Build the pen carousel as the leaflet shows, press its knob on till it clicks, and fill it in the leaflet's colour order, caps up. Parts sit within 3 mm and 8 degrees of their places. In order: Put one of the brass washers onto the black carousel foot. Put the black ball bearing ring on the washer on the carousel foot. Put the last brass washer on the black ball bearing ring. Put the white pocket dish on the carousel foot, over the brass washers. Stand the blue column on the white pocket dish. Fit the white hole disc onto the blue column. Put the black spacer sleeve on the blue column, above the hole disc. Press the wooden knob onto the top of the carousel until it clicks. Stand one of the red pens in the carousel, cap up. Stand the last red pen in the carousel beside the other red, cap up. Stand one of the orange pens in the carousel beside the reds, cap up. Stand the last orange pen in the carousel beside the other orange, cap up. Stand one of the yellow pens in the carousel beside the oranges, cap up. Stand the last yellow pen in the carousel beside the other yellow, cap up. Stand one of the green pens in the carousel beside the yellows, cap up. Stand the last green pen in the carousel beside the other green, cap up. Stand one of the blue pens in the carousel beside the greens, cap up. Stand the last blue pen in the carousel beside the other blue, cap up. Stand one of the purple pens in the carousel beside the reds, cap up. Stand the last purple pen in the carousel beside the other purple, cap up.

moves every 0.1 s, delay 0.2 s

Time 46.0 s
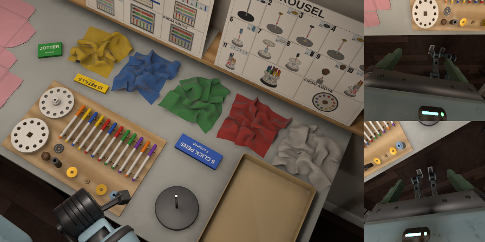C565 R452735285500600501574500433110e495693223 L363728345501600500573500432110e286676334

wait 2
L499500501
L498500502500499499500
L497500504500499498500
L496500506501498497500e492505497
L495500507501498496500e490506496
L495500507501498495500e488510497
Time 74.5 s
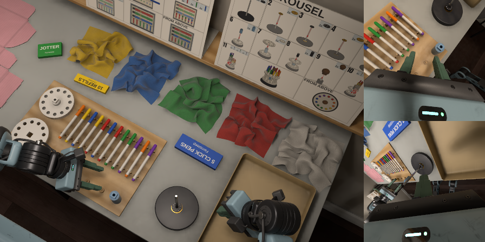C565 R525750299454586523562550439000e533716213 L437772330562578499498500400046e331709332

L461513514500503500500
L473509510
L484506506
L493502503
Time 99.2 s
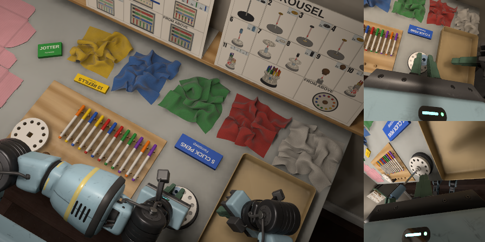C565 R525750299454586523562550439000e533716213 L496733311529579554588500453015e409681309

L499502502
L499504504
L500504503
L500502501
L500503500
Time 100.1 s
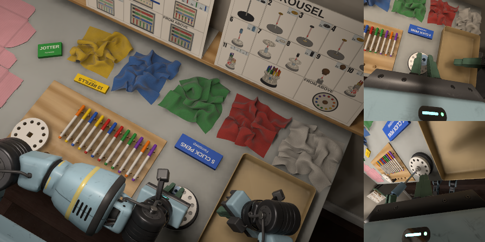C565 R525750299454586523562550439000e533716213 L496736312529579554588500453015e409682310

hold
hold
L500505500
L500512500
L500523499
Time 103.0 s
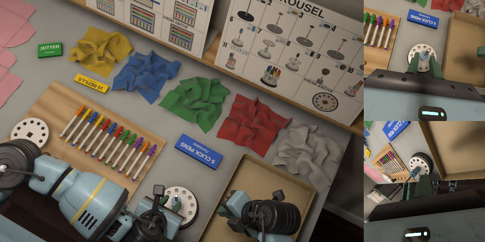C565 R525750299454586523561550439000e533716213 L492754308530579553587500451026e411690313

L455506522495513504500e447501532
L453509524494514505500e442503529
L453509524494514505500e440507525
L453509524495514506500e440509520
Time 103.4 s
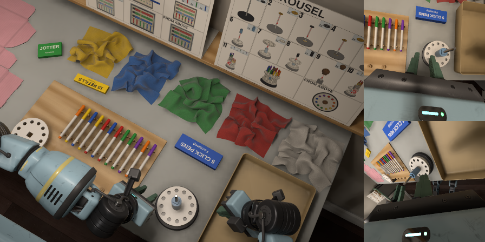C565 R525750299454586523562550439000e533716213 L475754316534584542578500437026e393687324

L453509524495514506500e442510514
L453509524495513506500e442512510
L452509524496513506500e444514505
L453509524496514506500e446514501
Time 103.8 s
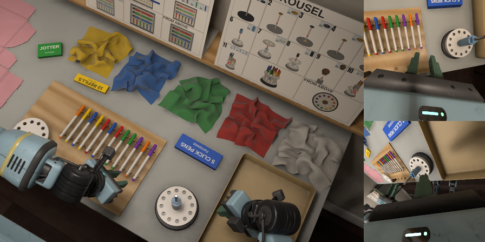C565 R525750299454586523562550439000e533716213 L454758326535589528563500422026e367691332

L453509525496514507500
L453509525497514507500
L453510524497514507500
L453509524497514507500
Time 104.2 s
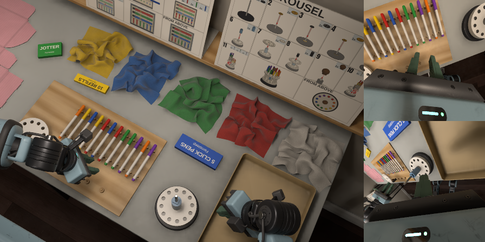C565 R525750299454586523562550439000e533716213 L433762337531594516545500411026e343697333

L453508525498514508500e468511490
L453508525499514508500e471508489
L453508525499514507500
L453509525499514508500
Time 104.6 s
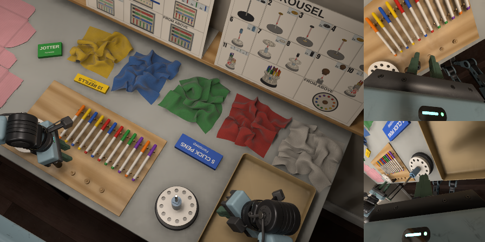C565 R525750299454586523562550439000e533716213 L412766347524597506526500403026e326704329

L453509525499515508500
L453508525499515508500
L452509525500514508500
L454509524501514507500
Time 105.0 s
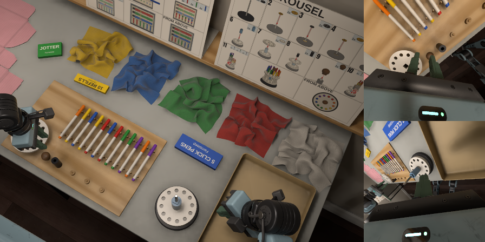C565 R525750299454586523562550439000e533716213 L392770358514599500504500400026e316709325

L456511523501514507540
L464517519501512507540
L476522513501510506540
L489516507501506503540
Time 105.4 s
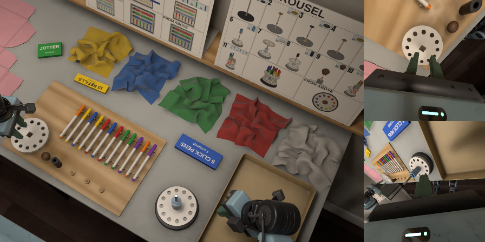C565 R525750299454586523562550439000e533716213 L372775368504600499483500401036e310713321

L497506502501502501540
L500500500501500500539
hold
hold
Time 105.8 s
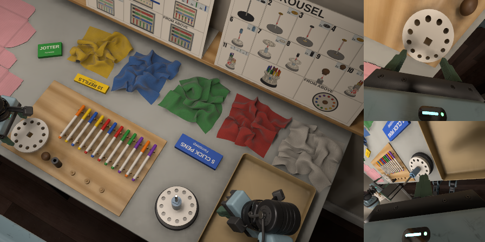C565 R525750299454586523562550439000e533716213 L367780370500600500476500403093e309715321

hold
L497505501
L494510502500501500500
L496512501
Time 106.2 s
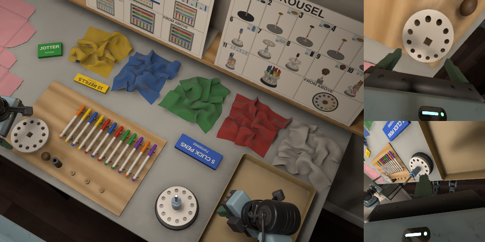C565 R525750299454586523562550439000e533716213 L367780370500600500476500403110e309715321

L500512501500501500500
L503509500
L504504499
L504501499
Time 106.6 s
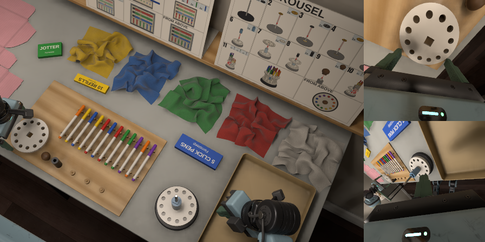C565 R525750299454586523562550439000e533716213 L366785371500600500475500403110e309716321

hold
hold
L500500500500500500484
hold
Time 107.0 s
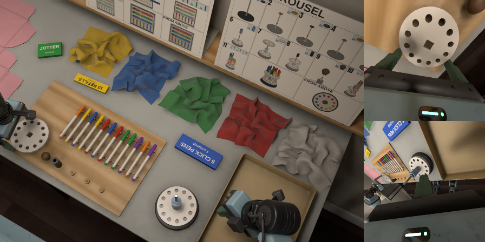C565 R525750299454586523562550439000e533716213 L367786370500600500475500403110e310716322

hold
hold
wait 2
L499493500
L500486499
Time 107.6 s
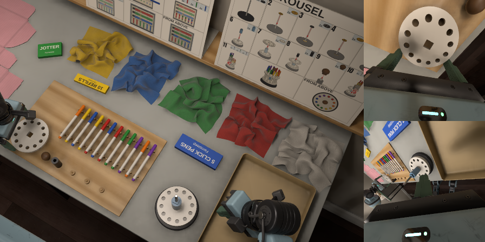C565 R525750299454586523562550439000e533716213 L367786370500600500475500403106e310716322

L507477497
L515470493
L525465488
L533464484e516485509
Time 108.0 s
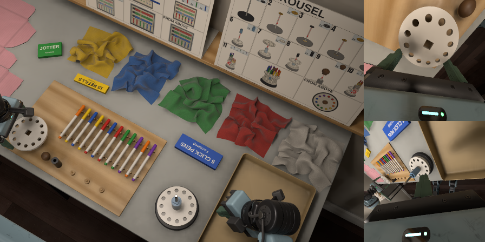C565 R525750299454586523562550439000e533716213 L369778369500600500475500403106e310715321

L537466482500499501500e520482511
L538468481e523480511
L540473480
L542478479
